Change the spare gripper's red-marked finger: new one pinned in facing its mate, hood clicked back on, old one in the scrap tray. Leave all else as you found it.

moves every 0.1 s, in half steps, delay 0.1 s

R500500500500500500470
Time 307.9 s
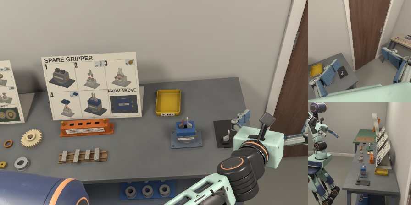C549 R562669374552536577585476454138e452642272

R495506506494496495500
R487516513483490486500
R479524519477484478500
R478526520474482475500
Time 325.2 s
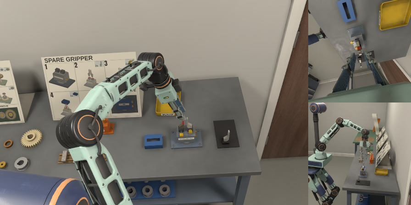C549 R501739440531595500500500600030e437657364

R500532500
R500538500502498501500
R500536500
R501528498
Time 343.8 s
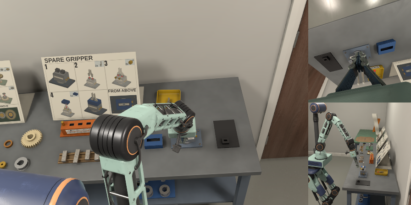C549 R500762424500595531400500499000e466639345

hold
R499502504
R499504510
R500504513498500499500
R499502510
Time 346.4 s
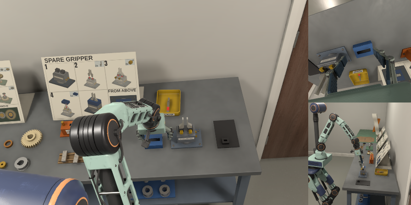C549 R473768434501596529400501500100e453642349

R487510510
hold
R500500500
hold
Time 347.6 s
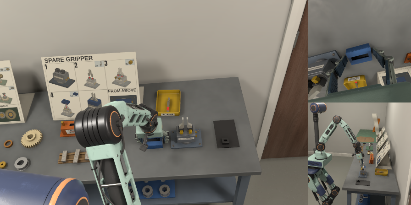C549 R470778437500596529400500499092e452648359

hold
R501500498500500500468
hold
hold
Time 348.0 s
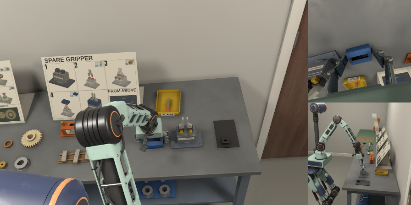C549 R470779437500596529400500499085e453648359

hold
hold
hold
hold
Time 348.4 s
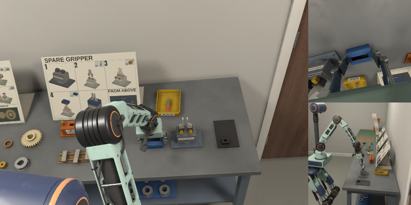C549 R470779437500596529400500499075e453648359

hold
R502474501
R502446501
R507420501e492476454
R514408502
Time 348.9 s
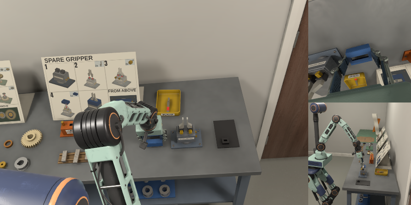C549 R470773437499596529400500499075e452645355

R529402503
R541404503
R553412505
R566422505
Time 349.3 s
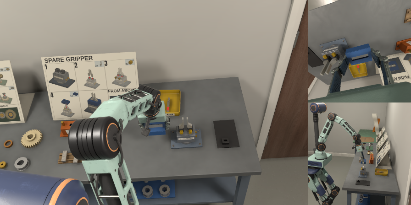C549 R476752437499596529400500499075e454640345

R580438507
R590458507
R592490509
R582518508
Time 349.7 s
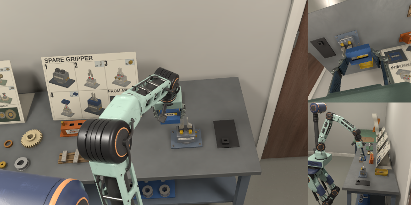C549 R493738438499596529400500499075e460639343

R551536504
R521540500e499510523
R503528500
hold
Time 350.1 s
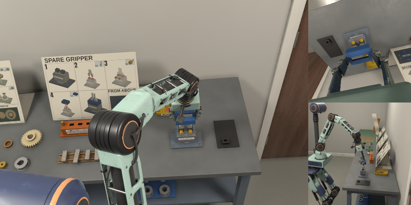C549 R505745439499596529400499499075e463642351

hold
hold
R500514500
R498532499
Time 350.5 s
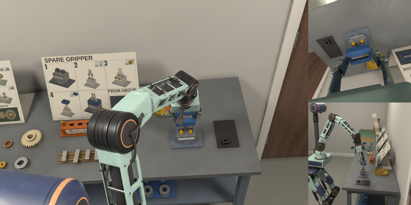C549 R505746439500596529400500499075e463642351

R500546500
R500548500
R500546500
R500540497
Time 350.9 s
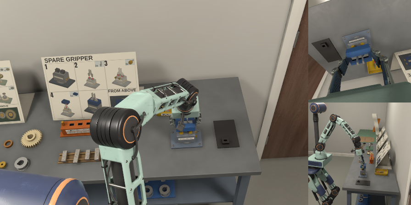C549 R504756439500596529400500499075e463644355

R500522497
R500506500
hold
R500500500
hold
R500504500
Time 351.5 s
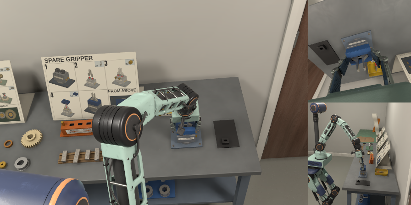C549 R505760439500596529400500499075e464645357

R500508500
R500510500
R500510500
R500512500
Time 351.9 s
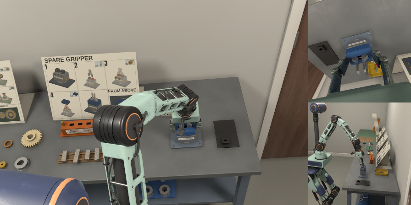C549 R504761439500596529400500499075e464646358

R500514500
R500516500498500499500
R500520500
R500524500
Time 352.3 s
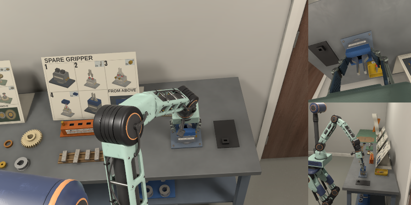C549 R505762439500596530400500499075e464646359

R500528500
hold
R500526500
R500518500
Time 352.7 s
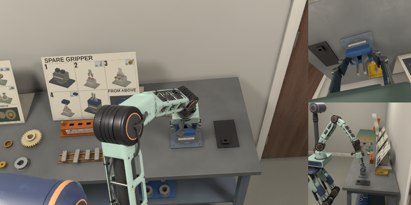C549 R504762439500596530400500499075e465646359

R500510500
R500504500
R500500500
R500498500
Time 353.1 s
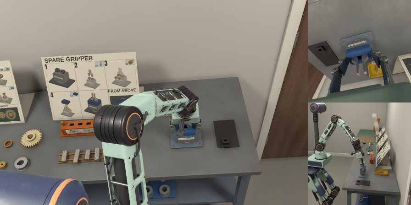C549 R504762439500596529400500499075e465646359

hold
hold
R500498500498500499521
hold
hold
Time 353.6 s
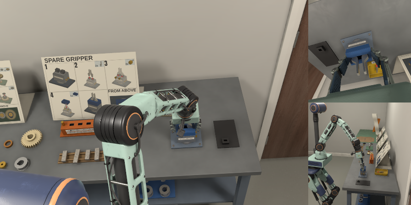C549 R505762439500596529400500499078e465646358

hold
hold
hold
R501486496
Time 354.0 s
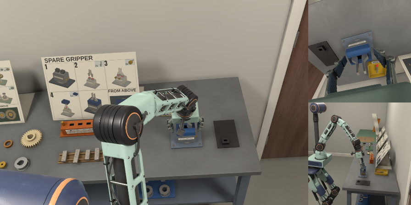C549 R504762439500596529400501499096e464646359

R501462490
R500436479500500500514
R500420466
R501414452e499464421
